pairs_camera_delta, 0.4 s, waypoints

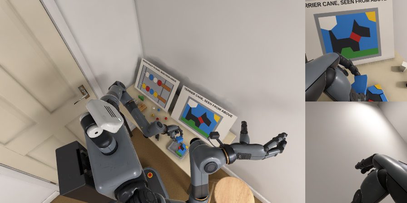R 375 101 596, 65 -58 50, 74 31 -59, 96, tips 17 -13 122, 29 106 123, 6 107 125, -18 107 121. L 175 249 1193, 42 79 45, -60 61 -52, 22, tips 16 -21 123, 26 -72 125, 6 -46 63, -14 -43 56. Base. Camera 1249, -9 -58 -81

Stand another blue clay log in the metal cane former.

R: position x=+0 y=+0 z=+0 rotation rx=+0.0 ry=+0.0 rz=+0.0 | L: position x=+2 y=+24 z=+21 rotation rx=-0.2 ry=-4.6 rz=-6.0 grip=-15 thumb thumb_x=+2 thumb_y=-11 thumb_z=-2 index index_x=-1 index_y=+11 index_z=-3 middle middle_x=+0 middle_y=+0 middle_z=+0 ring ring_x=+0 ring_y=+0 ring_z=+0 | base forward=+0 left=+0 turn_left=+0.0
